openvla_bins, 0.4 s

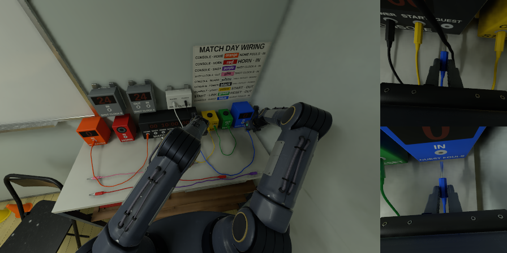R 382 19 905, -7 33 94, 99 -12 11, 13. L 32 60 863, -7 32 94, 99 -12 12, 13. Base. Camera 726, 0 -69 -72

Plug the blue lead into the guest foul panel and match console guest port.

127 123 133 128 128 128 1 127 124 133 130 129 129 1 128 128 128
